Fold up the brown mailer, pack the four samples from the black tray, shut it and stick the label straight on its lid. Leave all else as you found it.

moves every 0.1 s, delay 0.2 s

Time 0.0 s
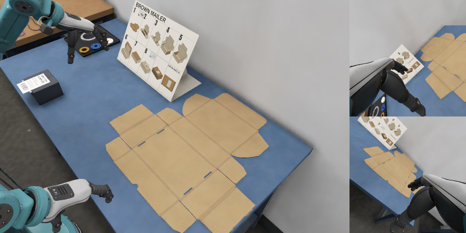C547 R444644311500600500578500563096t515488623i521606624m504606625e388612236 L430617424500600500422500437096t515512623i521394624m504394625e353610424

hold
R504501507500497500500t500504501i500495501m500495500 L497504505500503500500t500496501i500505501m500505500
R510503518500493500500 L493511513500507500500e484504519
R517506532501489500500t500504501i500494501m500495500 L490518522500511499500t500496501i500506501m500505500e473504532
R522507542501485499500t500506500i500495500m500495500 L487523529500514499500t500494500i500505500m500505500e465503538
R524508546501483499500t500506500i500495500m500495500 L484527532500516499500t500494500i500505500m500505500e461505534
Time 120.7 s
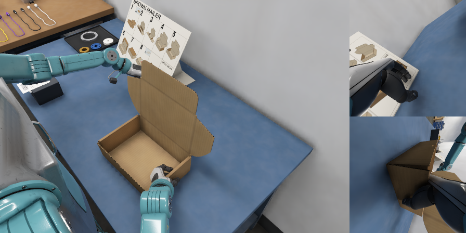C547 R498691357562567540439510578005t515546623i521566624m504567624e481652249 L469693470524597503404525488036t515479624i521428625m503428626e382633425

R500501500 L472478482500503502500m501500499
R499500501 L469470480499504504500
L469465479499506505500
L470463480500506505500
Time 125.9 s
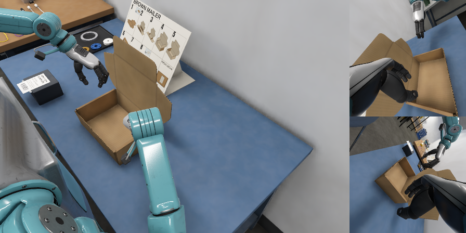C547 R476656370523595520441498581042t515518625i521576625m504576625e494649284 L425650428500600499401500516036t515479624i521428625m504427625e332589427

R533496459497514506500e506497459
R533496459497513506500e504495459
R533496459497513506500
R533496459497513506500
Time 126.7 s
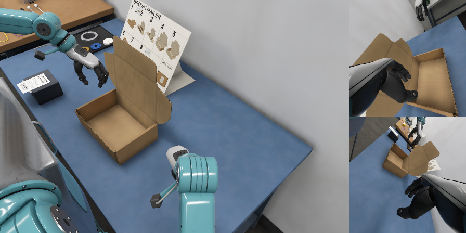C547 R504652334510599506476497597042t515518625i521576625m504576625e498641248 L425649428500600500401500516036t515479624i521428625m504427625e332589427

R530496462497512505500e493487471
R528497465497511504500e494488476
R523498472498509504500
R516498479498506503500
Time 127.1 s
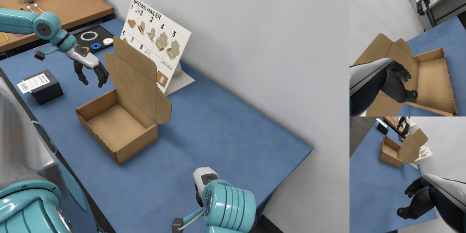C547 R517651316503600501495499600042t515518625i521576625m504576625e495636236 L425650428500600500401500516036t515479624i521428625m504427625e332589427

R509499489499503501500
hold
hold
hold
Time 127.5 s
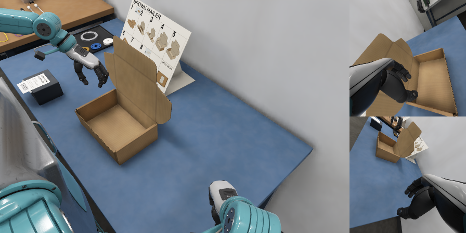C547 R520650312500600500499500600042t515518625i521576625m504576625e494635232 L425649428500600500401500516036t515479624i521428625m504427625e332589427

B499502499
B498509496
L499500500 B497518492
R498499501 B495528488
B493536484
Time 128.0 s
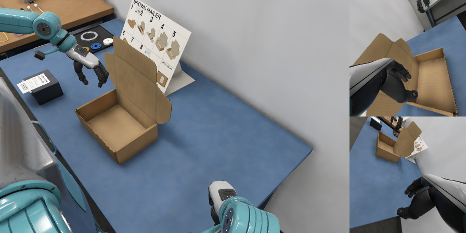C547 R519651313501600500500500600042t515518625i521576625m504576625e490635234 L425649429500600500401500517036t515479624i521428625m504427625e330589431

B492544481
B491551478
B490557475
B489561473
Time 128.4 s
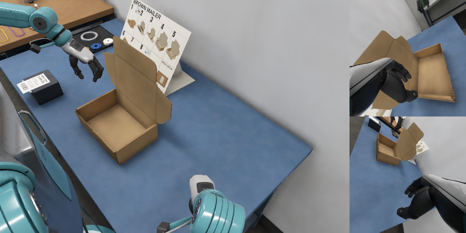C547 R505650318501600500505500600042t515518625i521576625m504576625e471635241 L417649439500600500402500522036t515479624i521428625m504427625e322589447

B489564471
B489566470
B489567471
B489566471
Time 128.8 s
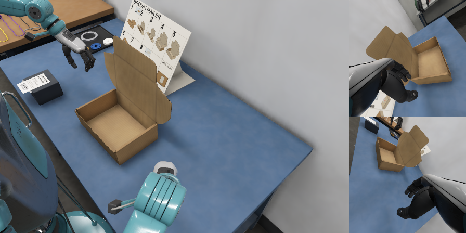C547 R484650327501600500513500599042t515518625i521576625m504576625e443635254 L407649456500600500405500530036t515479624i521428625m504427625e313589472

B489564472
B489560473
B490555475
B492549478
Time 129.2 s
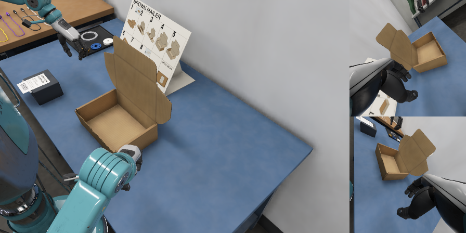C547 R463650340501600500522500598042t515518625i521576625m504576625e416635270 L397649475500600500408500538036t515479624i521428625m504427625e306589498

B493542482
B494534485
B495526488
B496517492
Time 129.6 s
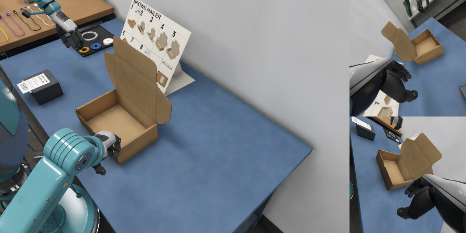C547 R449650350501600500528500596042t515518625i521576625m504576625e399635282 L392650488500600499410500544036t515479624i521428625m504427625e302589516

B498508497
hold
hold
hold
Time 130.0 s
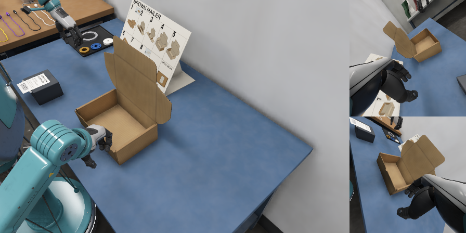C547 R444650353501600500530500595042t515518625i521576625m504576625e394635285 L390649493500600499411500546036t515479624i521428625m504427625e301589521

hold
L499503509500494499500
L499507519500488497500
L498510528500482496500
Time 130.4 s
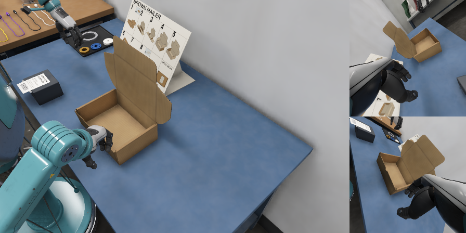C547 R445650352501600500530500595042t515518625i521576625m504576625e395635285 L390650493500600500410501543036t515479624i521428625m504427625e301588520

L498512534501478496500
L498513536501476495500
L498513537500476495500
L498513536500477495500
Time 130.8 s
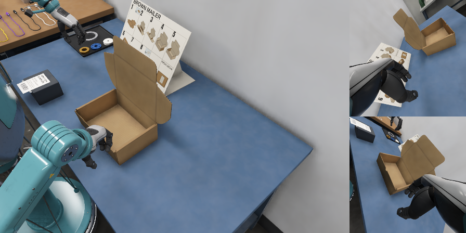C547 R445650352501600500530500595042t515518625i521576625m504576625e394635285 L390655507506600501401506515036t515479624i521428625m504427625e297580519

L498513536501477495500
L498513537501476495500
L499513537501476495500
L500514537501476495500
